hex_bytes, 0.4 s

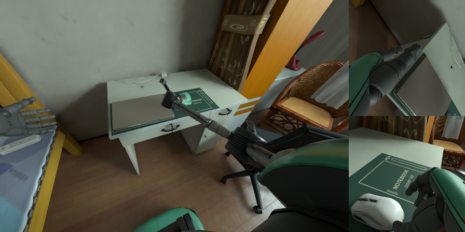R 67 447 571, -6 84 55, 88 -21 42, 32, tips 15 14 124, 15 79 126, 6 43 74, -10 40 66, -21 39 60. L -395 288 293, 65 25 72, 66 -65 -37, 34, tips 69 -88 87, 32 -133 108, 6 -141 114, -21 -133 109, -46 -112 94. Base. Head -23 37. Camera 1274, 4 71 70, 100 -6 0

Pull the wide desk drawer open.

5A174666B73493D49EC237FF8128018007D1801800800800800800800800800800800800800800800800A59800800800800800800800800800800800800800800800800800800800800
